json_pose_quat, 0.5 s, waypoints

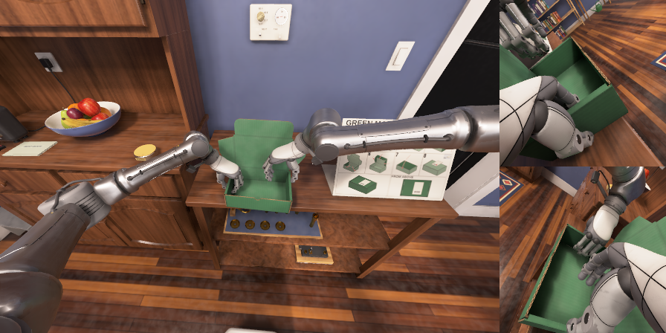R 605 -73 922, 2 -11 -99, 26 96 -10, 61, tips 12 12 134, 25 90 135, 6 89 136, -12 90 132. L 630 118 823, 0 0 -100, 6 100 0, 6, tips 17 -40 133, 25 -61 134, 6 -62 134, -11 -63 130. Base. Camera 166 6 1365, 74 5 -67, 7 -100 0
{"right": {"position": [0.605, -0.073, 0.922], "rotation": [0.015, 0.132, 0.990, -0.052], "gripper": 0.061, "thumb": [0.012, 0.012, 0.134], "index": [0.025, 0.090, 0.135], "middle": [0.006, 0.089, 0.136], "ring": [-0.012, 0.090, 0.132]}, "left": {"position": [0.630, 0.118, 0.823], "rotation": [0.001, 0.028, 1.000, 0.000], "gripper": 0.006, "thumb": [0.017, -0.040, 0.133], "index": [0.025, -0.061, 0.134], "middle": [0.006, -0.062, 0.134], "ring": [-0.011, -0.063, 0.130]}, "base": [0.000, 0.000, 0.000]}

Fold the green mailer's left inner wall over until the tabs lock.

{"right": {"position": [0.595, -0.036, 0.929], "rotation": [0.033, 0.288, 0.956, 0.045], "gripper": 0.031, "thumb": [0.015, 0.028, 0.134], "index": [0.025, 0.075, 0.135], "middle": [0.006, 0.075, 0.135], "ring": [-0.012, 0.075, 0.132]}, "left": {"position": [0.630, 0.118, 0.820], "rotation": [-0.001, 0.027, 1.000, -0.001], "gripper": 0.000, "thumb": [0.013, -0.047, 0.131], "index": [0.025, -0.058, 0.133], "middle": [0.006, -0.061, 0.133]}, "base": [0.000, 0.000, 0.001]}
